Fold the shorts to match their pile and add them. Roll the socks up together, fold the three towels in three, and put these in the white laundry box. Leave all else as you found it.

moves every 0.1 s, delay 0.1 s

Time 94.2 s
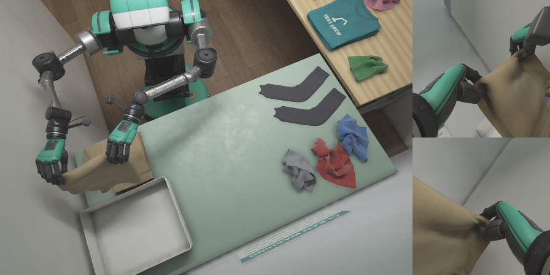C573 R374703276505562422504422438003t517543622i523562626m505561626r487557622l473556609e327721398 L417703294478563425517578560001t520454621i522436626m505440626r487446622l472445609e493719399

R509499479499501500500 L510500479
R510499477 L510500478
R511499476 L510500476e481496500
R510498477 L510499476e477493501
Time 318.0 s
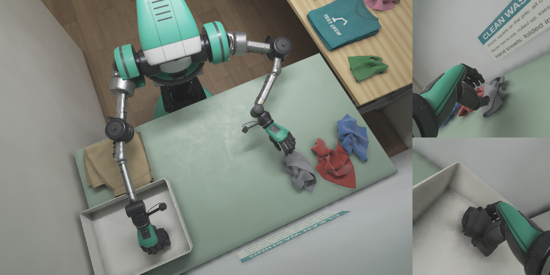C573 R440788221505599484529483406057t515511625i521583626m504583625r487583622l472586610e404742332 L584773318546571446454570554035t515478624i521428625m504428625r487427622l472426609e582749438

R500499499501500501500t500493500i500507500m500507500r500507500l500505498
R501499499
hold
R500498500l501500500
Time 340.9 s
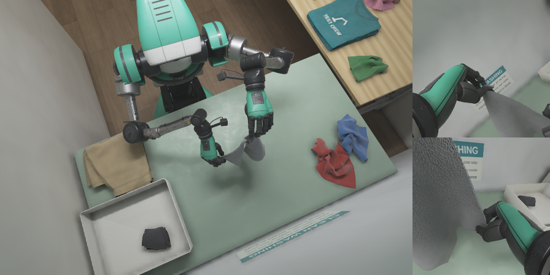C573 R513756306551585488485495401001t518542622i524557625m504558625r487553622l472555609e416758336 L534687312506582443492557582000t519455621i523441626m504448624r488449622l472447609e572721403

Ri496482492r500499500
hold
Ri497481492l500499500
Rt503528486
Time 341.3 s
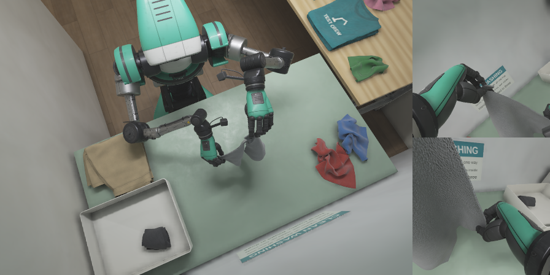C573 R513756306551585488485495401000t516542622i521558625m503557625r487552622l472554609e416758336 L534687312506582443492557582000t519455621i523441626m504448624r488449622l472447609e572721403

hold
Rt502528485m501490496
Rt502528485i496480492r500499500
hold
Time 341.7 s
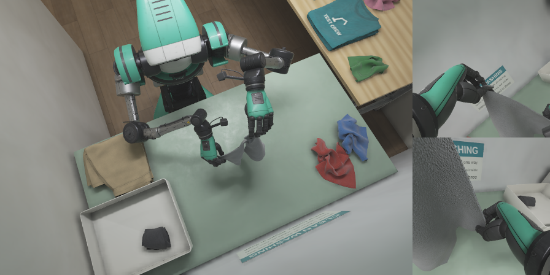C573 R513756306551585488485495401000t517542623i523558626m503558625r487552622l472554609e416758336 L534687312506582443492557582000t519455621i523441626m504448624r488449622l472447609e572721403

Rt502529485l500499500
Ri498479491m501489495r500499500
hold
hold
Rt502530484
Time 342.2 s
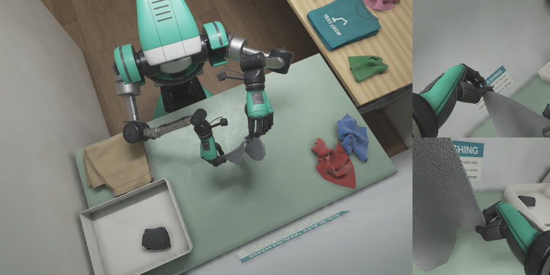C573 R513756306551585488485495401000t518542623i525557626m503558625r487551622l472553609e416758336 L534687312506582443492557582000t519455621i523441626m504448624r488449622l472447609e572721403

Rl500499500
hold
hold
hold
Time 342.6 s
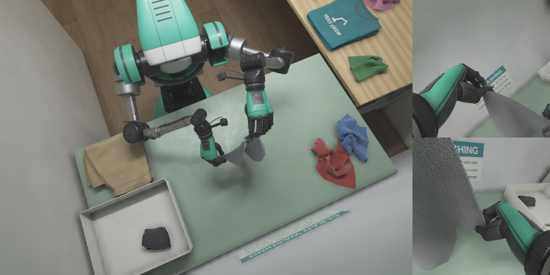C573 R513756306551585488485495401000t518542623i525557626m503558626r487550622l472552609e416758336 L534687312506582443492557582000t519455621i523441626m504448624r488449622l472447609e572721403

hold
R490494499499497502500 L500500504502500500500
R480488497499494504500 L501500507503500500500
R473483496498492505500 L501500510503500500500
R473483498498491505500 L501501511503500500500
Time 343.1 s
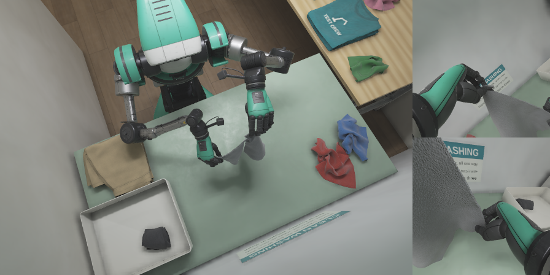C573 R507754305548587490491493401000t519542623i525557626m503558626r487550622l472552609e413757335 L535687314506584446491555583000t519455621i523441626m504448624r488449622l472447609e572721403

R475484500499491505500 L501502512503500501500
R477484501499492506500 L501503513503500501500
R478483502498492506500 L501503514503500500500
R478482504498492506500 L500504515503500500500
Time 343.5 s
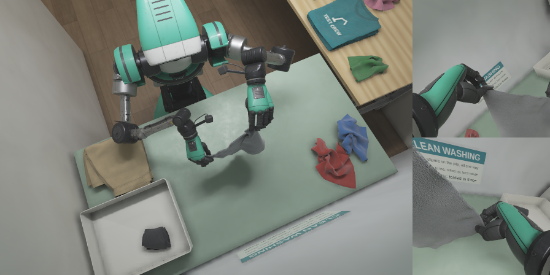C573 R497747305543590493504491400000t519542623i525557626m503558626r487550622l472552609e404754334 L535689319505586449491551585000t519455621i523441626m504448624r488449622l472447609e574721405

R479483506498492505500e483489499 L499504516503500500500
R479482508497492505500 L499504517503500500500
R479481510497492505500 L499504519504500500500
R479481512497492505500 L499506521504500500500
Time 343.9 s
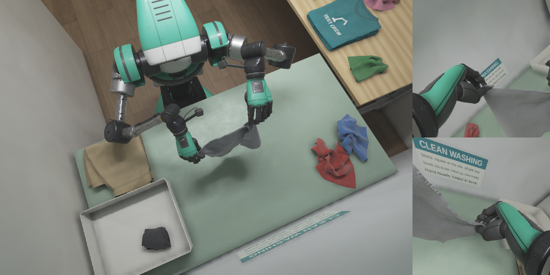C573 R488740307537593494516487402000t519542623i525557626m503557625r487550622l472552609e398750333 L535691326505588452491548587000t519455621i523441626m504448624r488449622l472447609e575721409

R479481514497492505500 L499506522504500501500
R479481515497492505500 L498507524504500501500
R481481517497491505500e482481501 L497507524504500500500
R482481517496491505500e476472503 L497508525504500500500
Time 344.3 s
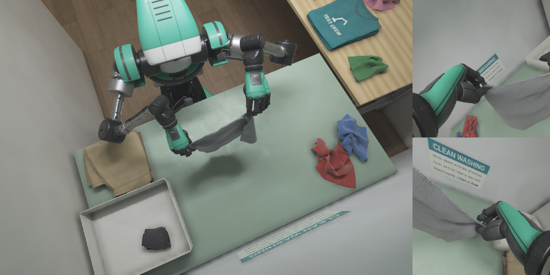C573 R479732313531595494528485405000t519542623i525557626m503557625r487550622l472552609e392747333 L534694335504590457490543590000t519455621i523441626m504448623r488449622l472447609e577722413

R483481518496492505500e478472504 L496507525503500500500
R484481520497492505500e485479503 L496508525504500500500
R486482520497493505500e488481503 L496508524504500500500e504500513
R487483520496493504500e487480505 L496509523505501501500e503499513
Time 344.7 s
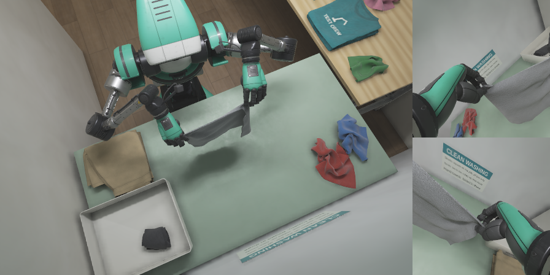C573 R472725321526596492540482410000t519542623i525557626m503557625r487550622l472552609e384737334 L532697346504592461490539592000t519455621i523441626m504448623r488449622l472447609e579723418

R488483520496493504500e485477507 L495508523505500501500
R488484521496493504500e485478508 L494509524505500500500
R488484522496494504500e489480507 L494509524504500500500
R488483522496494503500e489483507 L494510524504500501500
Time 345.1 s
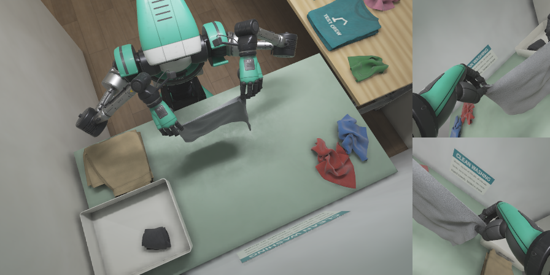C573 R467718329521597487550478416000t520542623i526557626m503557625r487550622l472552609e378728337 L530701355504594467490534594000t519455621i523441626m504448623r488449622l472447609e580723423

R489484523496493504500e491481508 L494511525505500501500
R489483523496493504500e493483507 L493511525505500500500
R489484524496493504500e492482508 L493511525505500500500
R490486523496494503500e490483510 L493511523505500500500
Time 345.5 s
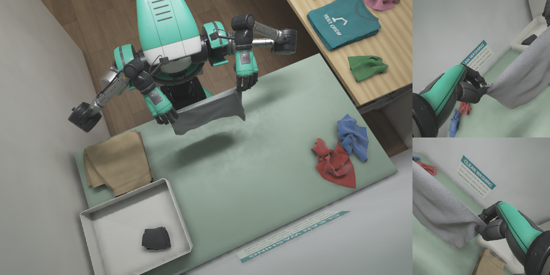C573 R462711338517597483558476422000t520542623i526558626m503557625r487550622l472552609e374721340 L527706366503596472490528595000t519455621i523441626m504449623r488449622l472447609e581724428

R493492515498496502500e492488508 L496507515
R497496505 L498502506i496521491l500501500
hold
hold
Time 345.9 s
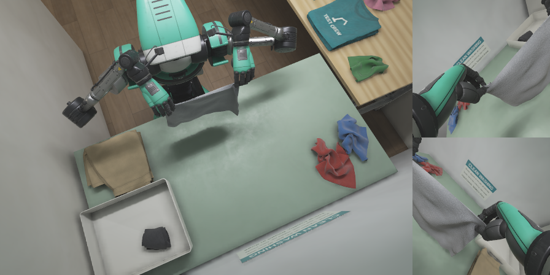C573 R460708343516597481563475426000t520543623i526558626m503557625r487550622l472552609e371716343 L525708371503597475490525596000t518454621i521441626m505452621r488449622l472447609e581724431

Rr500499500 Lt503476487
hold
Li502522491
hold
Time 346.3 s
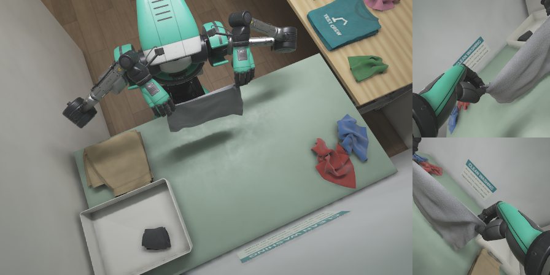C573 R460708343516597481563475426000t520543623i526558626m503557625r487550622l472552609e371716343 L525708371503597476490525596000t516453621i517440626m504452622r488449622l472448609e581724431

hold
Li504523491
hold
Lt502477487
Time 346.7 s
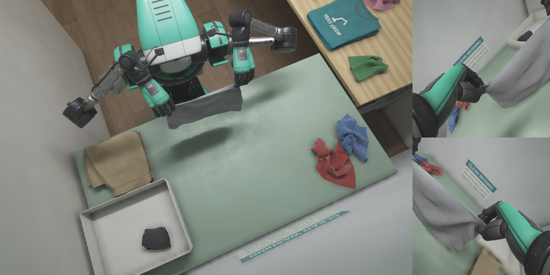C573 R460708343516597481563475426000t520543623i526558626m503557625r487550622l472552609e371716343 L525708371503597476490525596000t517452621i517440626m504453621r488449622l472448609e581724431

Lm500501500r500501500
hold
hold
Li499524491l500501500
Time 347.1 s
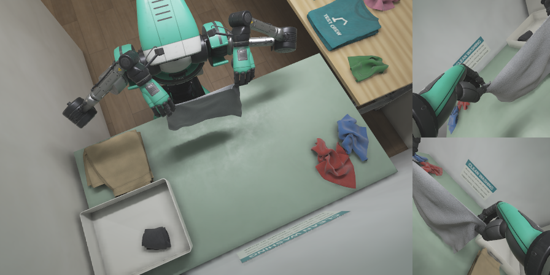C573 R460708343516597481563475426000t520543623i526558626m503557625r487550622l472552609e371716343 L525708371503597476490525596000t519452621i520440626m505453621r488450622l472448609e581724431

hold
Lt499476486
Lt498475486m500501500r500501500
hold
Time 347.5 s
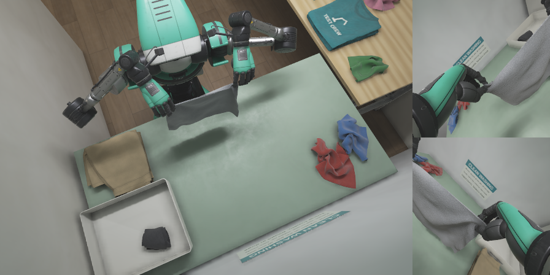C573 R460708343516597481563475426000t520543623i526558626m503557625r487550622l472552609e371716343 L525708371503597476490525596000t522453621i527441627m505454621r488450622l472449609e581724431

hold
Ll500501500
hold
hold
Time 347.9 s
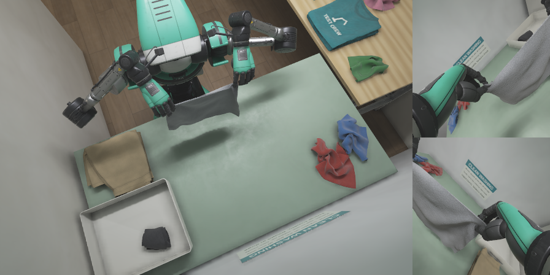C573 R460708343516597481563475426000t520543623i526558626m503557625r487550622l472552609e371716343 L525708371503597476490525596000t522453621i527441627m505455621r488451622l472449609e581724431

hold
hold
hold
hold
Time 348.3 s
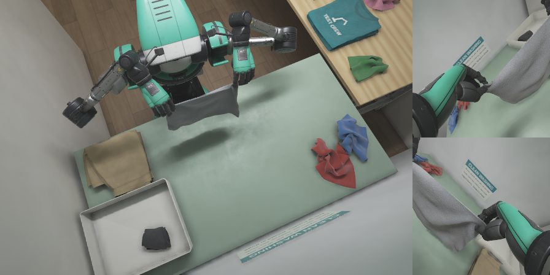C573 R460708343516597481563475426000t520543623i526558626m503557625r487550622l472552609e371716343 L525708371503597476490525596000t522453621i527441627m505455621r488451622l472450609e581724431

hold
hold
hold
hold
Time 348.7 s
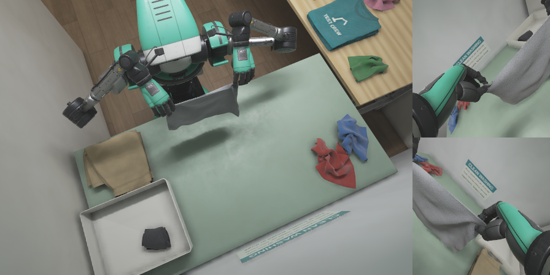C573 R460708343516597481563475426000t520543623i526558626m503557625r487550622l472552609e371716343 L525708371503597476490525596000t522453621i527441627m505455621r488451622l472450609e581724431

hold
hold
hold
hold
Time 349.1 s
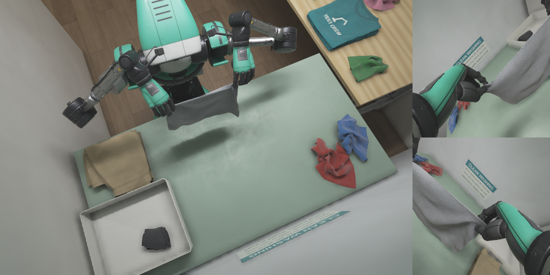C573 R460708343516597481563475426000t520543623i526558626m503557625r487550622l472552609e371716343 L525708371503597476490525596000t522453621i527441627m505455621r488451622l472450609e581724431

hold
hold
hold
hold
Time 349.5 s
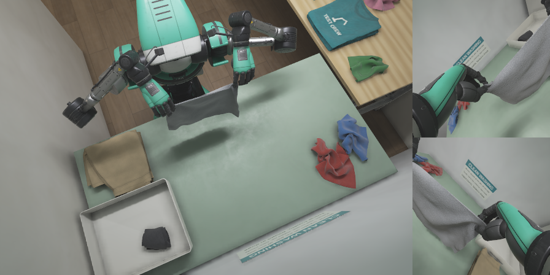C573 R460708343516597481563475426000t520543623i526558626m503557625r487550622l472552609e371716343 L525708371503597476490525596000t522453621i527441627m505455621r488451622l472450609e581724431

hold
hold
hold
hold
hold
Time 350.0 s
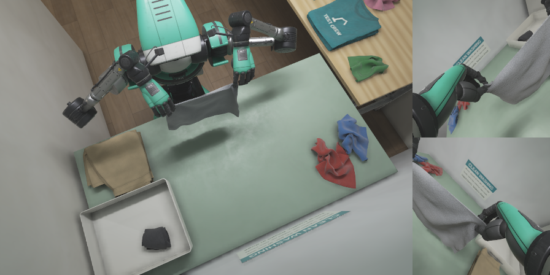C573 R460708343516597481563475426000t520543623i526558626m503557625r487550622l472552609e371716343 L525708371503597476490525596000t522453621i527441627m505455621r488451622l472450609e581724431

hold
hold
hold
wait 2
R505502503502502502500 L509503491500504500500
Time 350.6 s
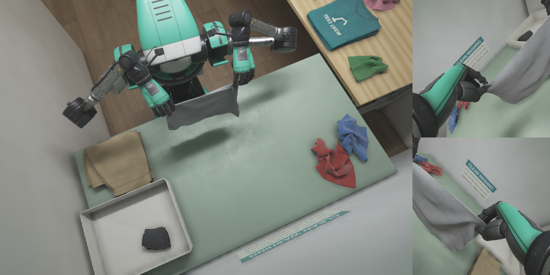C573 R460708343516597481563475426000t520543623i526558626m503557625r487550622l472552609e371716343 L525708371503597476490525596000t522453621i527441627m505455621r488451622l472450609e581724431

R509505505505505503500e513487499 L518506481500507500500
R513507507507506504500e512481502 L524508476500509500500
R514508508507506504500e511479504 L523508476500509500500
R514507508507506504500e511479504 L521507477500509500500
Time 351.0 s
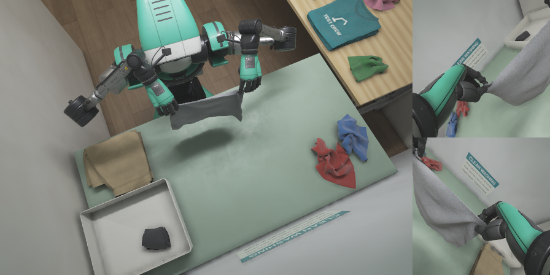C573 R464711345510599487559484421000t520542623i526558626m503557625r487550622l472552609e375712342 L533711363501597476499524597000t522452621i527441627m505455621r488451622l472450609e582728435

R514507509507506504500e512479505 L520508477499509500500
R515507509506506504500e515479505 L519508477499509500500t498475486
R516508509506506504500e517483503 L519508478500509500500
R517508509507506503500e518484503 L517507479500509500500
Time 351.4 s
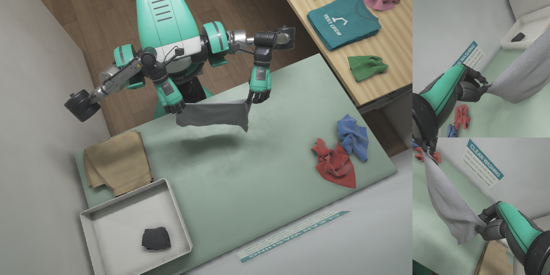C573 R470714349503600496552495415000t520542623i526558626m503557625r487550622l472552609e380703344 L541714354497597476512524596000t522452621i527441627m505455621r488451622l472450609e583731438

R518508509507506503500e518484504 L516509479500509500500i492524490
R518507510506506504500e521484504 L515508479499509500500
R518508511506506504500 L514509480499509500500
R519508511507506504500 L512508480499509500500
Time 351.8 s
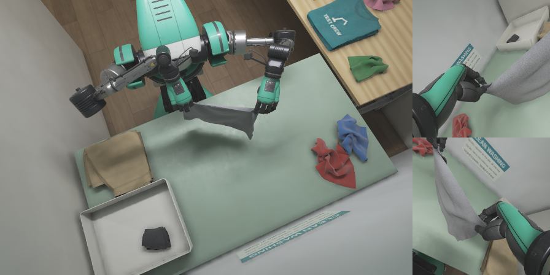C573 R477717354498600505545506411000t520543623i526558626m503557625r487550622l472552609e388696346 L547718345494597476524524594000t519452621i523440627m505455621r488451622l472450609e583733437

R520508510507506503500e524489504 L510508479500509500500
R522509512505507502500e522483510 L509509480501509500500
R525508514502510500500m501493497e526483511 L508508481501510500500
R529508517501511500500e533487510 L508508482501510499500
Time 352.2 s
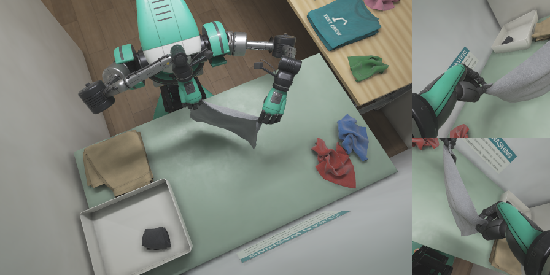C573 R485721359494599514535515408000t519546622i526558626m504552623r487550622l472552609e398691348 L552721337491597478536524590000t519452621i522440627m505455621r488451622l472450609e582735431

R532508518502511500500e538490510 L508508481501509499500
R533509518502511500500e539492512 L507509481501509499500
R533508518501511500500e538493514 L507509482501510499500i497526489
R530509517501511500500 L506509484501510499500
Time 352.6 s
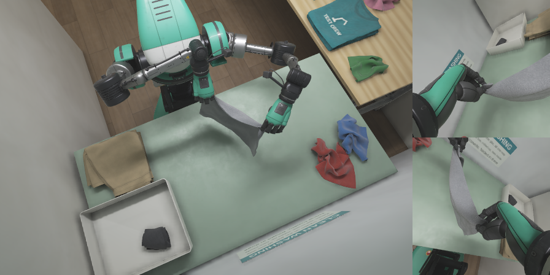C573 R499725366496599517520517403000t519546622i526558626m504552624r487550622l472552609e413687352 L555725329489598481549522584000t519452621i522440627m505455621r488451622l472450609e581736423

R526509515502511500500 L506508485500509499500
R519510511502511499500 L505509486501509499500
R512510507501511499500e514495512 L504510487501509499500
R502510501501508500500e502491511 L500511487501507500500
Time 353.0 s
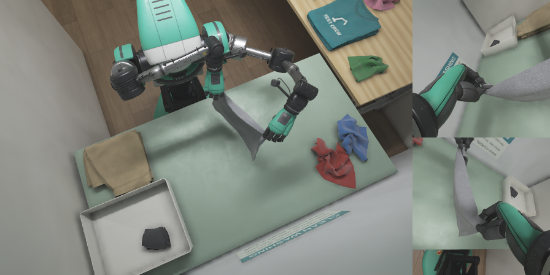C573 R509729372499598519504519402000t518546622i526558626m504552624r487550622l472552609e427686358 L557729323488598484560520577000t518452621i521439627m505455621r488451622l472450609e579737415

R494510495501505500500e494494504 L495511487500504500500
R487512489500504500500 L489511486
R482512484500503500500 L483511484499501499500
R478513481500503500500 L478512482499502500500
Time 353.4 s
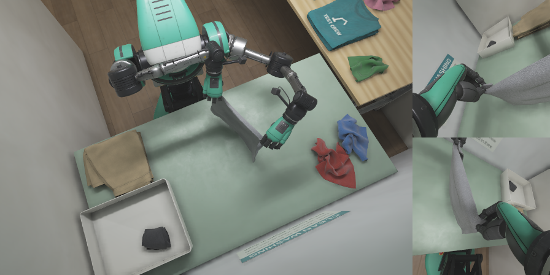C573 R506734370500598520496520402000t518546622i526558626m504552624r487550622l472552609e425684359 L555734317487598485564520574000t518452621i521439627m505455621r488451622l472450609e577739410

R477513480500503500500 L476513482500502500500
R477514480500504500500 L476514482
R478515481500504500500 L478515483500501500500e494503489
R480516483500503500500 L480516484
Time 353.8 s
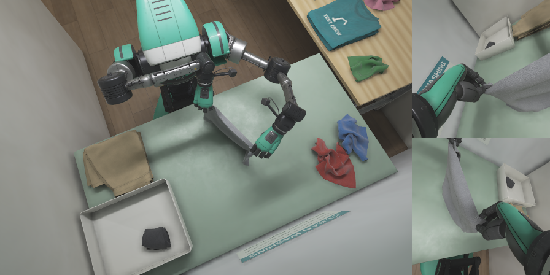C573 R497740361502598520491520402000t518546622i526558626m504552624r487550622l472552609e416686353 L545740310487598486566520573000t518452621i521439627m505455621r488451622l472450609e575741404

R482518485500503500500 L482517485
R484520486500503500500e485506493 L483520486
R484522486500503501500e486506494 L484522486
R484523486500502501500e486507493 L484523486
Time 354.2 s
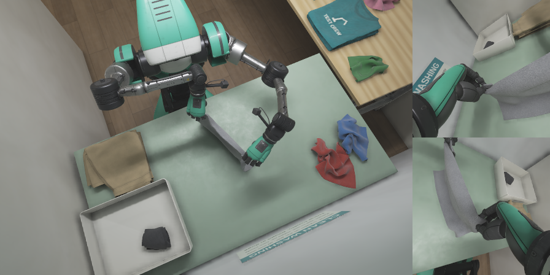C573 R490748354503598520487520403000t518546622i526558626m504552624r487550622l472552609e409689349 L538747303487598486566519572000t518452621i521439627m505455621r488451622l472450609e572743400

R484524486500502500500e486511491 L484524486
R484523486500503500500e486515489 L484523486
R483524486500503500500 L484524486
R484523486500503500500 L484523485
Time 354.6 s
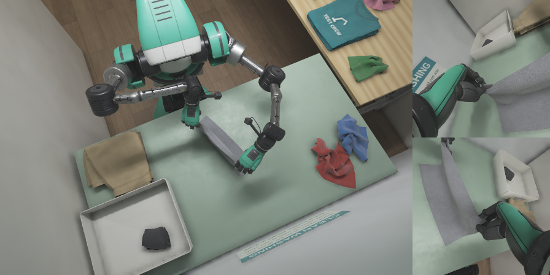C573 R484756349503598520484520403000t518546622i526558626m504552624r487550622l472552609e403694346 L532756298487598486566519572000t518452621i521439627m505455621r488451622l472450609e570747396

R484521486500503500500 L484521485
R484520487500503500500 L484520486
R484520487500503500500 L484520487
R484520487500503500500 L485520486
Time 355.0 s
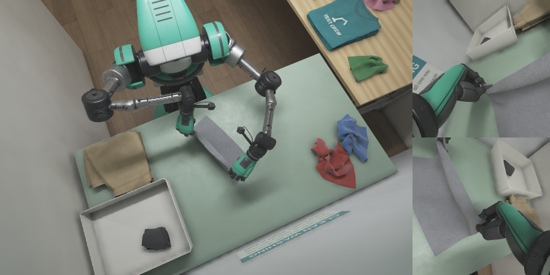C573 R477766342504598520480520404000t518546622i526558626m504552624r487550622l472552609e397699343 L525766291487598486566519572000t518452621i521439627m505455621r488451622l472450609e566750392

R484519486500503500500 L485519486
R484518486499503500500 L485518486
R484518487 L484518486
R484518487500503500500e488508499 L484518486
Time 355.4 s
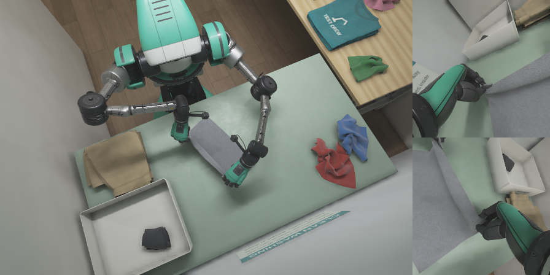C573 R471773337505598520476520405000t518546622i526558626m504552624r487550622l472552609e391703341 L520774286487598486566519572000t518452621i521439627m505455621r488451622l472450609e561753388

R484517486500503500500e489507500 L484517486499501500500
R484516485500503500500e488508500 L483515485
R483515485500503500500e487510500 L482516484
R481514484500503500500e484507502 L481514483
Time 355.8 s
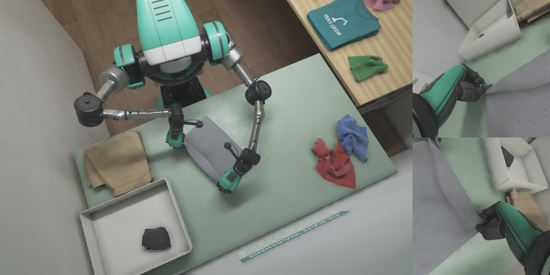C573 R465781331506598519473520406000t518546622i526557626m504552624r487550622l472552609e385707341 L513781280487598486567520572000t518452621i521439627m505455621r488451622l472450609e555755383

R481513483500502500500e484509502 L481513483
R480512483500502500500e484508503 L480511482
R479511482499502500500e483508504 L479511481
R479510481499503500500 L478510481
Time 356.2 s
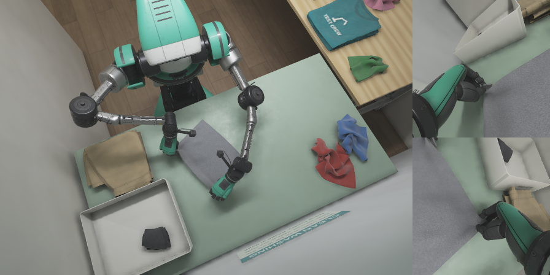C573 R456787323506598519469520407000t518546622i526557626m504552624r487550622l472552609e378711341 L504787272487598486567520572000t518452621i521439627m505455621r488451622l472450609e546755377

R480510482 L479510482
R487506488 L486505488
hold
R500499500 Lt502476486
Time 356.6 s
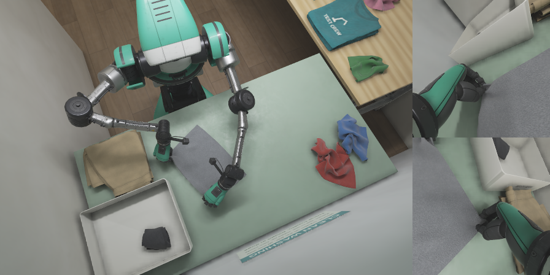C573 R449791317507598519467520408000t518546622i526557626m504552624r487550622l472552609e372714343 L497790266487598486567520571000t518452621i521439627m505455621r488451622l472450609e535754371

hold
hold
R499500500500501500500
L500501500
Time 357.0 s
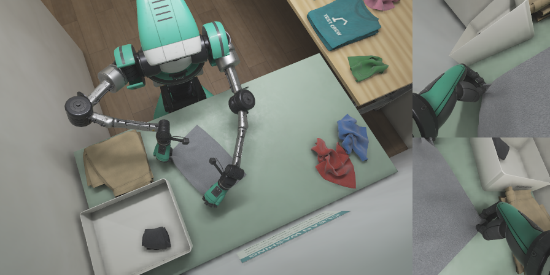C573 R449790316507598519467520408000t518546622i526557626m504552624r487550622l472552609e372714343 L497790266487598485567520572000t518452621i521439627m505455621r488451622l472450609e535754371

L500501499
hold
hold
hold
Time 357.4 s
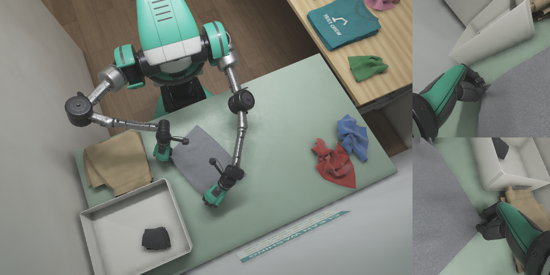C573 R449790316507598519466520408000t518546622i526557626m504552624r487550622l472552609e372714343 L497791265487598485567520572000t518452621i521439627m505455621r488451622l472450609e534754370

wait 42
Rt501525486m500495497r500501500 L500500500501500501500t501477488i498525490m500499501l500499500
Rt500512494i494488495m500501500r500507500l499506501 L499500500t499490495i499515494m500492503r499493500l499494501
R499499499t498491500i495503498m500511501r500514501l499511501 L499500499500500500500t497511501i499499498m499482504r499482502l499484501
R498499499t498479502i497510499m500513501r500516501l501518500 L499500499t496523503i498492498m499478504r500481500l500481500
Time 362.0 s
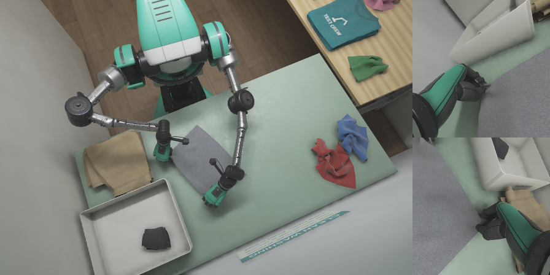C573 R449790316507598519466520408000t517546622i525558626m504552623r487551622l472553609e372714343 L497791265486598486567520572000t519452621i523439627m505454621r487450622l472448610e534753370

R498500498t499477503i498511500m500516502r501509499 L499500499t497526503i499491498m499480503l501488499
Ri498510500m500513501r500508499l501507499 L498499499t498523502m500489501r501494498l501493499
R499500499t500495501i498506500m500510501l500503500 L498500499t498517501i500497500m500497500
R498499499 L498502498i500500501r500499500
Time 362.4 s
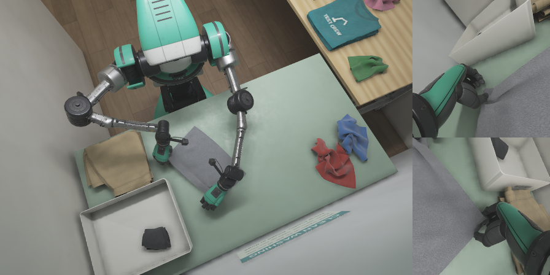C573 R448790316507598519466520408030t515524624i521570626m504569625r488566622l472570609e372714343 L497790265487598485567520572028t515474624i521430625m504430625r487431622l472430609e533753370

R498499498r500501500 L499502498
R498498498500499500500r500501500l500502500 L499501498t500502500i500499500m500499500r500501500l500501500
R499490498499497500500i500498499 L499493498t501492499i500501499m500501500r500504500l500504500
R499480499497495501500i500497499m501500500 L498483498t500499500m500499500r500499500l501499500
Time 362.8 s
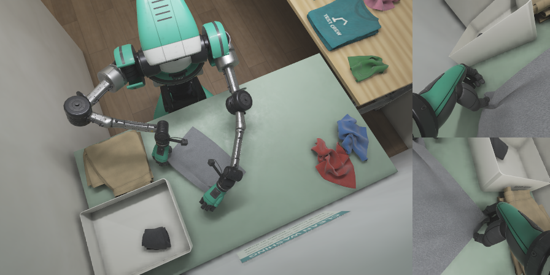C573 R448790315507598519466520408035t515524625i520574626m504573625r487570622l472572610e371714344 L496790264487598486567520572035t515481624i521430626m504430625r487430622l472429609e531752369

R499473500497493501500 L497473498t500494500i500505500m500501500r500504500l501504500
R499472500497492501500t500499500i500498501m500497500 L497471499500499500500t501489498i500508499m500503499r500504500
R499480499497489500500e491494508 L500477502501496500500t501485497i499509498m500505499l500504500e509489502
R501490499497485500500m499497500e490497508 L503486508501493499500t499503501i500495501m500499501r500495500l500494500e520497507
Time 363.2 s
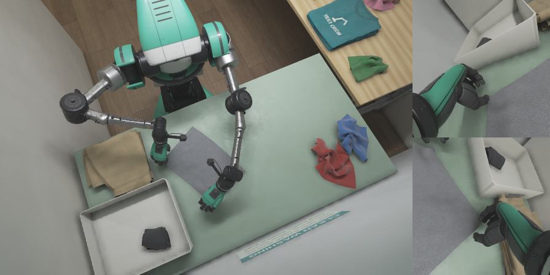C573 R447782315504599516474517405034t515524625i520571625m505574625r487571622l472573609e368712346 L495782263487598486567520572029t515476624i521433625m504430625r487433622l473432609e531748368

R502495500498482500500 L508491515502490499500t499509502m500497501e531503513
R502496500498482500500m500499500 L510491522502490499500
R501496500498482499500 L512493529502490499500
R502496500498482499500 L512492534501490499500
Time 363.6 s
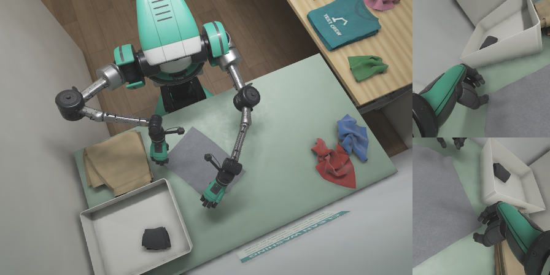C573 R447778314501599513495513401032t515523625i520570626m504570625r487571622l472573609e364712349 L497777267489598486559518579028t515474624i521431626m504431625r487430622l473428609e542748372

R502497500498482499500 L513494539502490499500
R502497500498482499500 L513494542502490499500
R502498500498482499500 L512495543503490500500
R502498501498482499500e490504507 L510496543503491500500e528497528
